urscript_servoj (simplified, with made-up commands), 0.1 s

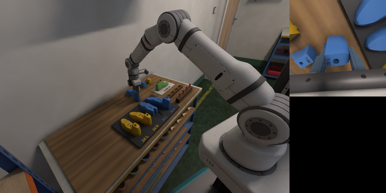R joints 78 54 77 0 49 -75, 191 -638 74, 0 0 -100, 6 100 0, 43. Torso joints 574. Base. Camera 462 78 589, -34 -74 -58, -88 47 -8
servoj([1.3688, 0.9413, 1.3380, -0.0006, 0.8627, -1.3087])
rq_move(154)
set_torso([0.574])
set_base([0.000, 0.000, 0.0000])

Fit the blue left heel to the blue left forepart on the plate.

servoj([1.3688, 0.9026, 1.3648, -0.0006, 0.8744, -1.3174])
rq_move(185)
set_base([0.000, 0.000, 0.0004])
